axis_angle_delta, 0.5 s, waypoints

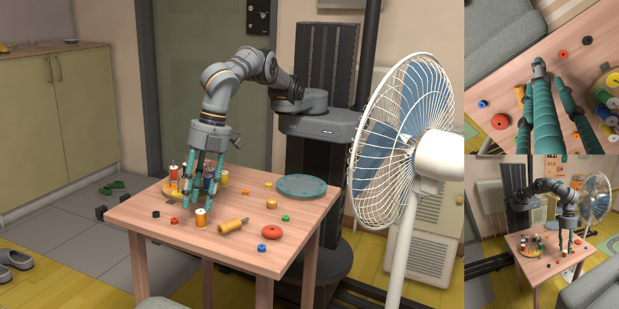R 787 -29 75, 26 -9 -96, 17 -98 13, 48. Base. Camera 1534 492 550, -81 -46 -36, -49 87 0

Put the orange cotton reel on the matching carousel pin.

position: 0.1 0.2 -4.2; rotation: 0.41 -0.62 -0.67 0.2
